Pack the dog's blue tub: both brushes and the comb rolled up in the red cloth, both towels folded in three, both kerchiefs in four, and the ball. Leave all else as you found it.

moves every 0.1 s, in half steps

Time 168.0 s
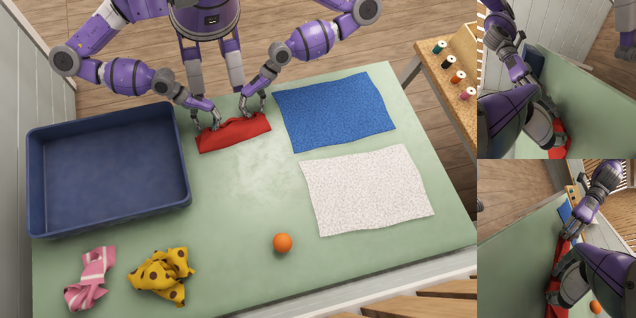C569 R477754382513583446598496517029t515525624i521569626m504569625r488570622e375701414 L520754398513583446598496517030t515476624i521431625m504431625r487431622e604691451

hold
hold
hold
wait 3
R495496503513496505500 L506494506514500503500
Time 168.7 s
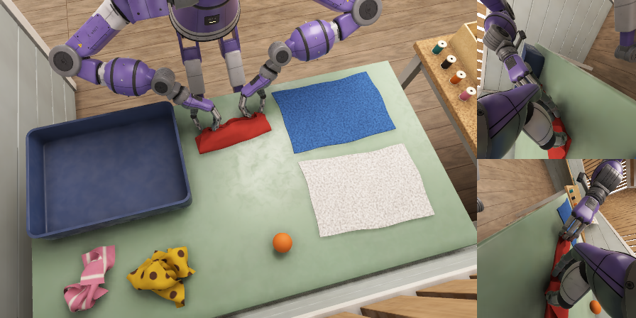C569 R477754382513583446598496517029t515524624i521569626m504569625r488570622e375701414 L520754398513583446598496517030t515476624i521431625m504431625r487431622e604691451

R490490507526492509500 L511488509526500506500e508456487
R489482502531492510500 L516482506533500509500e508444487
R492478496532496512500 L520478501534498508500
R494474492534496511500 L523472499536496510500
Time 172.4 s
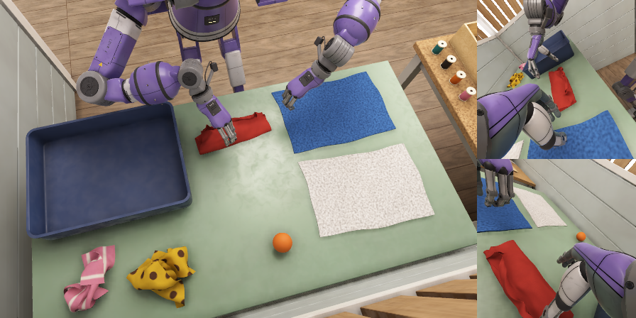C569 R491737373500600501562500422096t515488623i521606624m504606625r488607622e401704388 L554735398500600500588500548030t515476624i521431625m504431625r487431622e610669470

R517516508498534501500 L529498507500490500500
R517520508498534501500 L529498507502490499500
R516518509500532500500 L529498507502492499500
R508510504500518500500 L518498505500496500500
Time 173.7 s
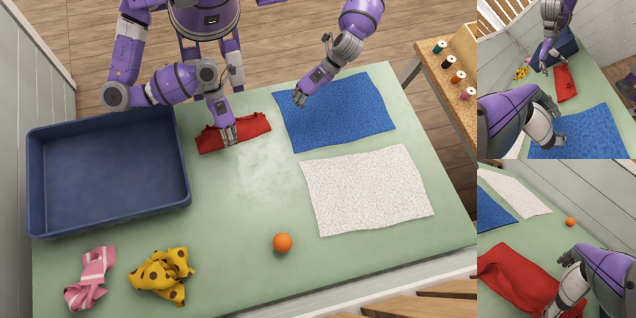C569 R495746376500600500537500407096t515488623i521606624m504606625r488607622e412713388 L561734399500600500584500554030t515476624i521431625m504431625r487431622e610670477

R499538506
R498532504
R498528501
R500528500
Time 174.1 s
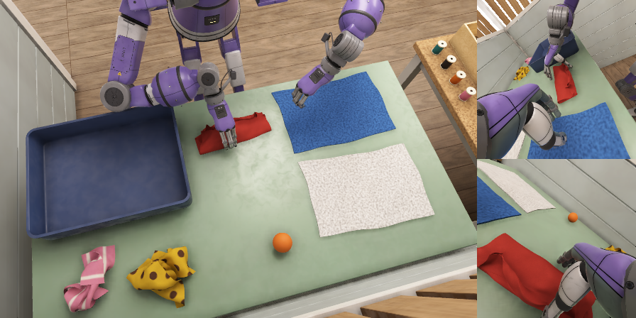C569 R495753377500600500536500407096t515488623i521606624m504606625r488607622e411716391 L561734399500600500584500554030t515476624i521431625m504431625r487431622e610670477

R500524500
R501514502
hold
R500500500
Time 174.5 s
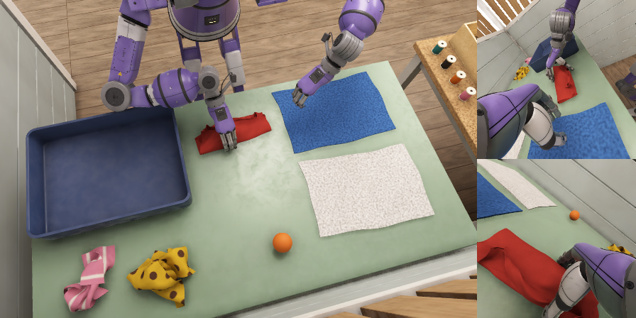C569 R495756377500600500536500407096t515488623i521606624m504606625r488607622e411717392 L561734399500600500584500554030t515476624i521431625m504431625r487431622e610670477

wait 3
Rt500503501i500497501m500496500r500497500
Rt500505501i500495501m500494500r500495500
Rm500494500r500495500
Rt500505500i500494500m500494500r500495500
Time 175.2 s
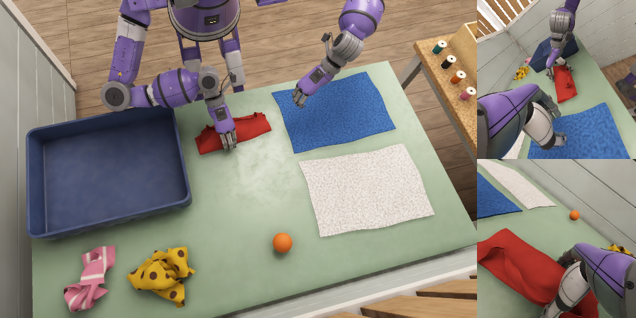C569 R495756377500600500536500407094t515492624i521601625m504601625r488602622e410717392 L561734399500600500584500554030t515476624i521431625m504431625r487431622e610670477

Rt500506500i500495500m500494500r500495500
Rt500506500i500495500m500494500r500495500
Rt500506500i500495500m500494500r500495500
Rt500506500i500495500m500494500r500495500
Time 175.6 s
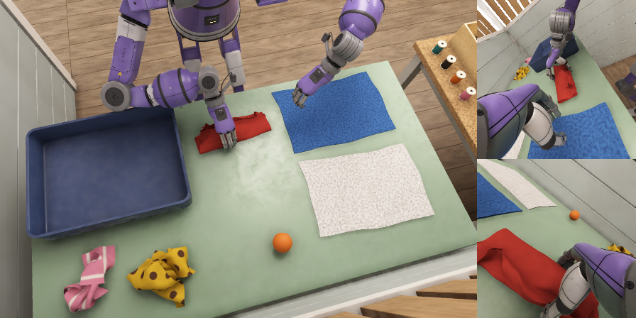C569 R495756377500600500536500407079t515500624i521594625m504594625r488596622e410717392 L561734399500600500584500554030t515476624i521431625m504431625r487431622e610670477

Rt500507500i500495500m500495500r500495500
Rt500507500i500494500m500495500r500495500
Rt500506500i500494500m500495500r500495500
Rt500506500i500494500m500495500r500495500
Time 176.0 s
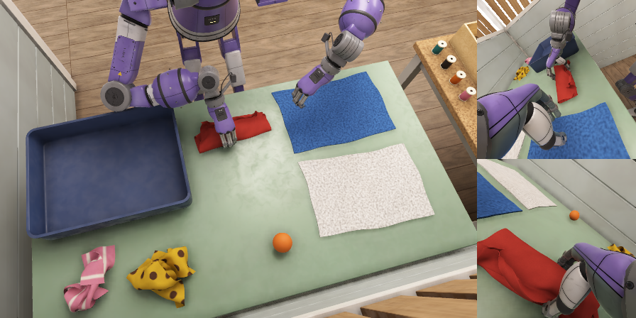C569 R495756377500600500536500407065t515507624i521588625m504587625r488589622e410717392 L561734399500600500584500554030t515476624i521431625m504431625r487431622e610670477

Rt500505500i500494500m500495500r500495500
Rt500505500i500495500m500495500r500495500
Rt500505500i500495500m500495500r500495500
Ri500495500m500495500r500495500
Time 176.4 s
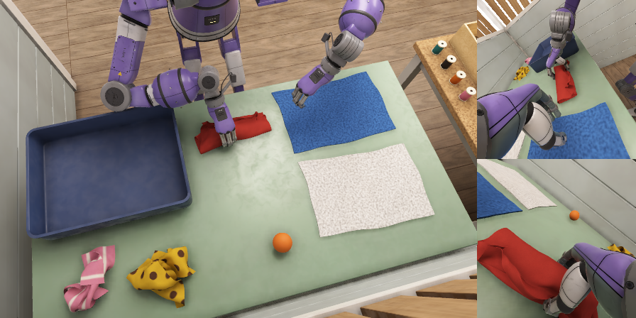C569 R495756377500600500536500407055t515512624i521582625m504581625r488583622e410717392 L561734399500600500584500554030t515476624i521431625m504431625r487431622e610670477

Rt500505500i500495500m500495500r499495500
Ri500495500m500495500r499495500
Rt500504500i500495500m500495500r500495500
Rt500505500i500495500m500495500r500495500
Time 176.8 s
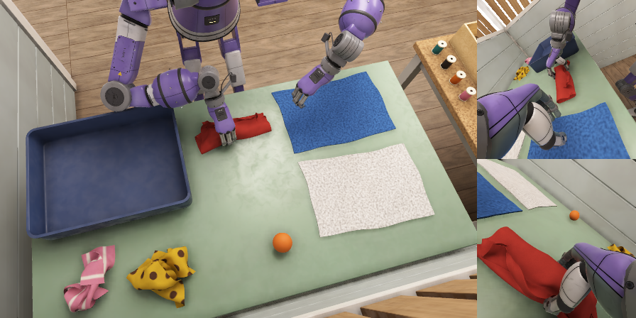C569 R495756377500600500536500407050t515513624i521578625m504577625r487577622e410717392 L561734399500600500584500554030t515476624i521431625m504431625r487431622e610670477

Rt500501500i500495500m500495500r500495500
Rt500501500i500495500m500501500r500495500
Ri500495500r500494500
Rt500502500i500494500r500494500
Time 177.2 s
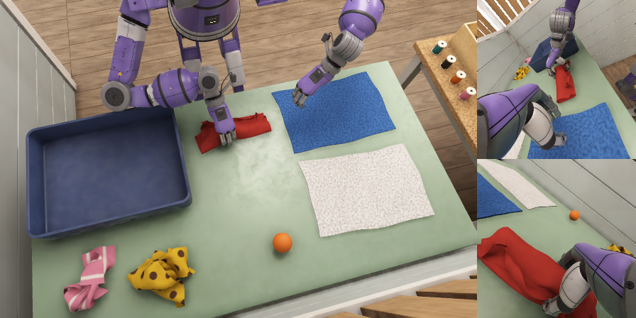C569 R495756377500600500536500407051t515510624i521576626m504576625r487573622e410717392 L561734399500600500584500554030t515476624i521431625m504431625r487431622e610670477

Rr500494500
Rt499502500i500493500r500493499
Ri500493499r501493499
Rt499503500i500492499r501493499
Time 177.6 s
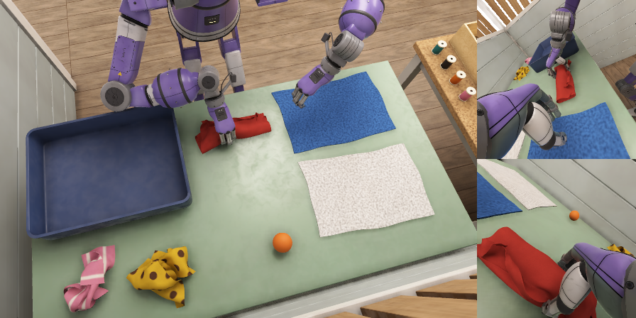C569 R495756377500600500536500407053t516506624i521572626m504577625r487568622e410717392 L561734399500600500584500554030t515476624i521431625m504431625r487431622e610670477

Rt499502500i500494499r500494499
Rt500510500i500494499m500498500r500501500
Rt500517499i500492498m500496499
Rt501523498i500489497m500495498
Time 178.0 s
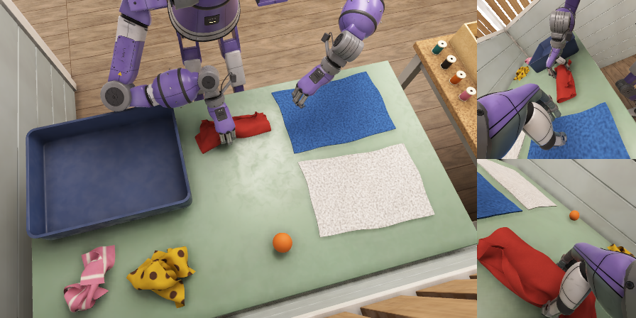C569 R495756377500600500536500407053t515505624i521570626m504576625r487567622e410717392 L561734399500600500584500554030t515476624i521431625m504431625r487431622e610670477

Rt501522498i500488497m500495499r500496499
Ri500486497m500496500r500496499
R500502500t501521498
Ri500485497m500497500
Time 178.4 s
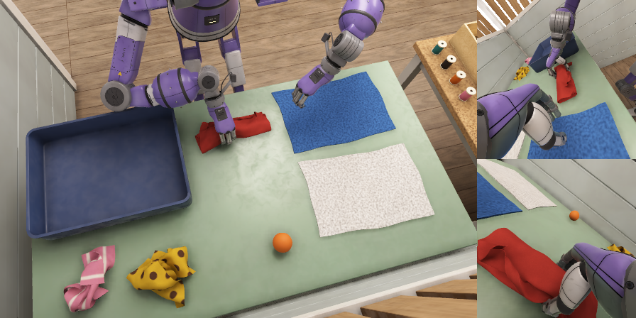C569 R495756377500600500536500407047t516509624i521571626m504571625r487569622e410717392 L561734400500600500584500554030t515476624i521431625m504431625r487431622e610670477

hold
Rt500522497m500497499
Ri499485496
hold
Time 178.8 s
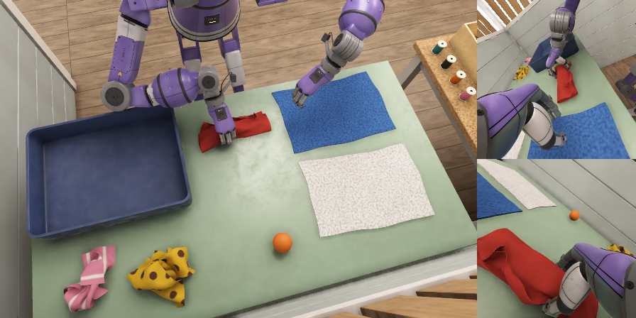C569 R495756377500600500536500407047t516508624i522570626m504570625r487569622e410717392 L561734400500600500584500554030t515476624i521431625m504431625r487431622e610670477

hold
Rt501523498
Rr501496499
hold
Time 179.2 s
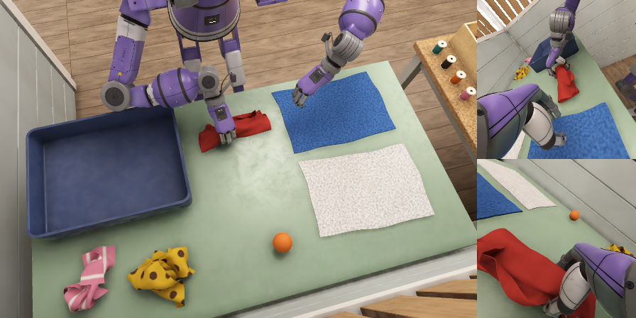C569 R495756377500600500536500407046t515508624i521570626m504570624r487568622e410717392 L561734400500600500584500554030t515476624i521431625m504431625r487431622e610670477

hold
hold
hold
hold
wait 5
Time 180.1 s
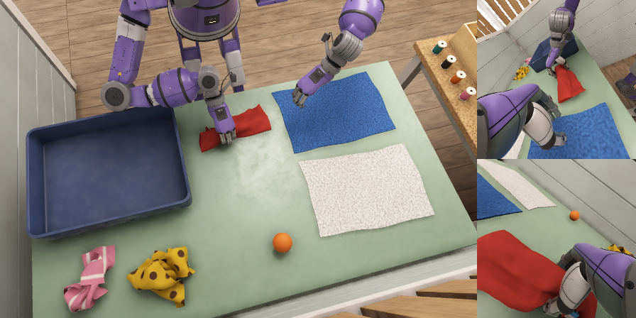C569 R495756377500600500536500407045t515509624i521569626m504570624r488568622e411717392 L561734400500600500584500554030t515476624i521431625m504431625r487431622e610670477

hold
hold
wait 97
R500498500
R500492500
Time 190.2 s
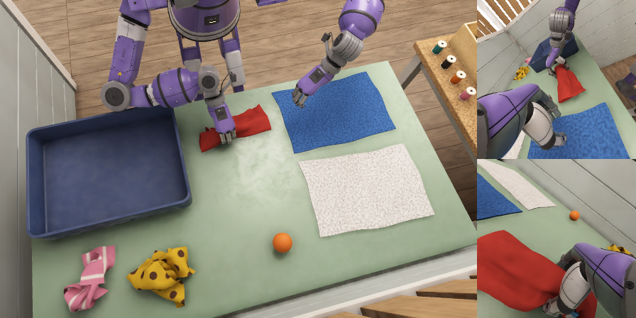C569 R495756377500600500536500407045t515509624i521569626m504570624r488568622e411717392 L561734400500600500584500554030t515476624i521431625m504431625r487431622e610670477

R500488500
R499488498t501513499i500490499
R499482498t501506499i500492499m500499501r500499500
R499472498i500493499
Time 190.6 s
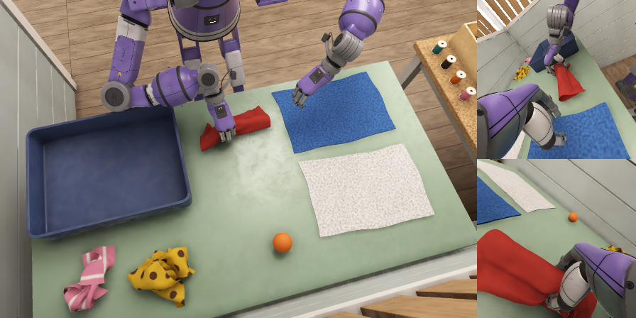C569 R495752377500600501536501407031t515519624i521563625m504568624r488565621e411716391 L561734399500600500584500554030t515476624i521431625m504431625r487431622e610670477

R499466498t500507499i499493498m500498500e507484486
R499462496t501509499i499492499m500497500r500499500e506480484
R498460494t501511499
R498464497t501512499i500491498m500498500r500498500
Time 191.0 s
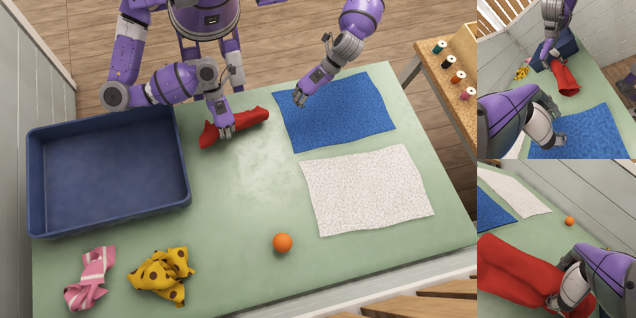C569 R495744376500600500536500407030t514518624i521562626m504565625r488565622e412712388 L561734399500600500584500554030t515476624i521431625m504431625r487431622e610670477

R499476498t501515498i500489497m500497499
Rt502516497i499488496m500497499
Rt502517497i499487497r500498499
Rt503518497m500498500
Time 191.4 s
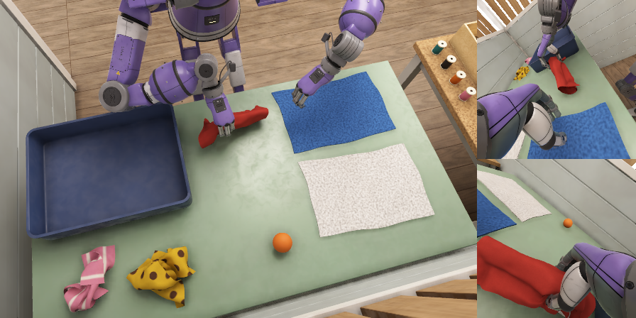C569 R494741376500600500536500407028t513519624i521562626m504562624r488563621e413711387 L561734399500600500584500554030t515476624i521431625m504431625r487431622e610670477

Rt503519496i499486496
Rt503520496i499485495m500498500
hold
Ri499486496
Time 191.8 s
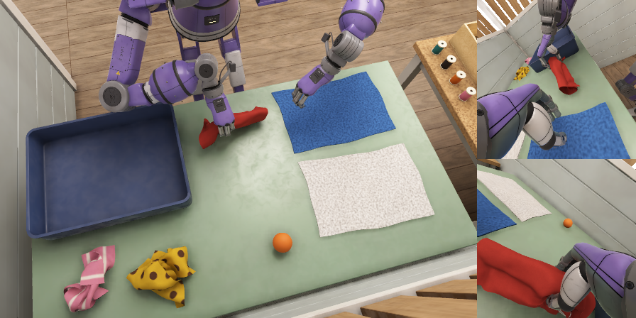C569 R494741376500600500536500407026t513520624i522560626m504560624r488562621e413711387 L561734399500600500584500554030t515476624i521431625m504431625r487431622e610670477

hold
hold
Rm500499500
hold
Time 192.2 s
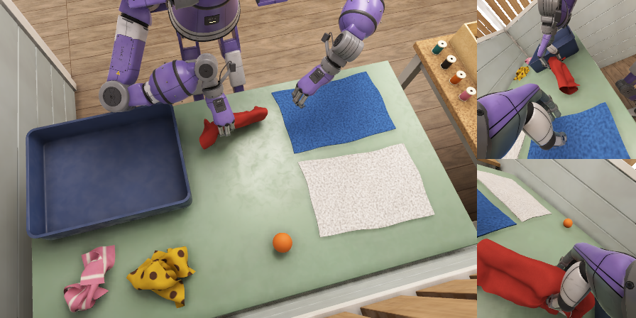C569 R494741376500600500536500407026t513520624i522561626m504560624r488562621e413711387 L561734399500600500584500554030t515476624i521431625m504431625r487431622e610670477

hold
Rt503520496i499485495
hold
hold
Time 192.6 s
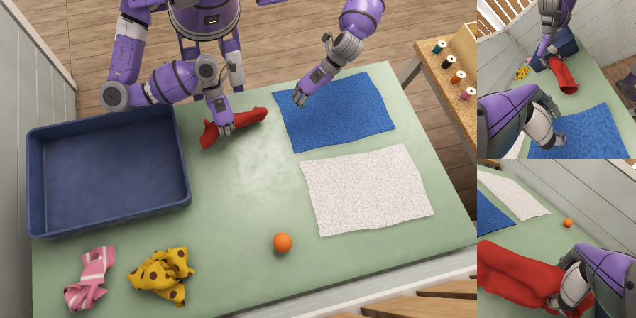C569 R494741376500600500536500407025t513520624i522560626m504559624r488562621e413711387 L561734399500600500584500554030t515476624i521431625m504431625r487431622e610670477

Ri498486496
hold
hold
hold
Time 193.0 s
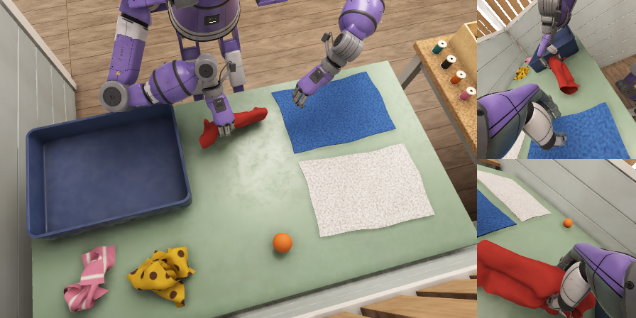C569 R494741376500600500536500407025t513519624i521561626m504559624r488562621e413711387 L561734399500600500584500554030t515476624i521431625m504431625r487431622e610670477

hold
hold
hold
hold
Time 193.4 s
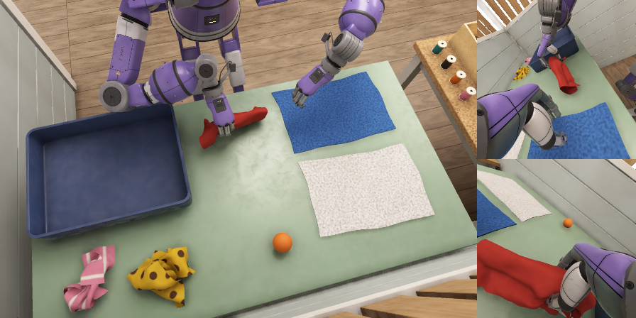C569 R494741376500600500536500407024t513520624i521559626m504559624r488562621e413711387 L561734399500600500584500554030t515476624i521431625m504431625r487431622e610670477

Rt504520496i499486496m500499500
Rt503516497m500498500
Ri499489496
R500502500500502500500t503517496i499489496m500497499
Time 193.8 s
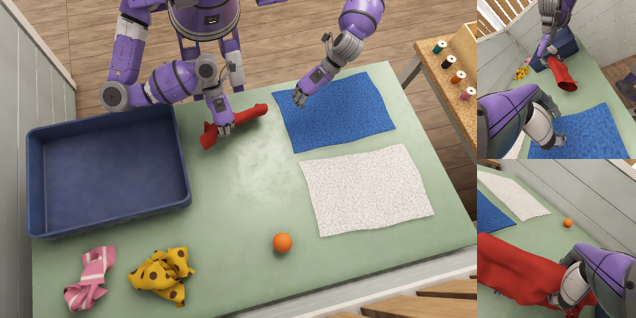C569 R494741376500600500536500407017t514525624i521555625m504558624r488562621e413711387 L561734399500600500584500554030t515476624i521431625m504431625r487431622e610670477

R501510497500504500500i499488496
R502520496500504500500
R504524495500504500500
R504522495500506500500t503518496m500497499
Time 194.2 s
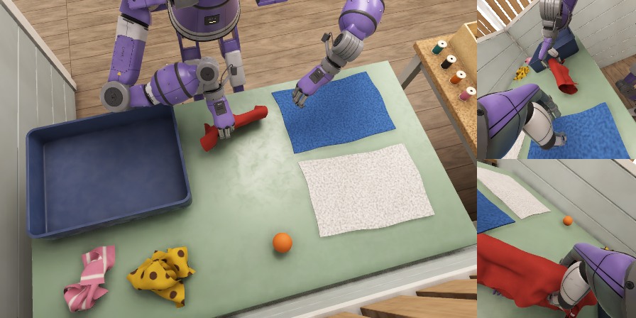C569 R495744375500600500534500406016t513525624i521555626m504558624r488562621e413713388 L561734399500600500584500554030t515476624i521431625m504431625r487431622e610670477

R504522495
R503524493498504501500i499488496
R503524491498504501500
R504522488500504500500i500487496
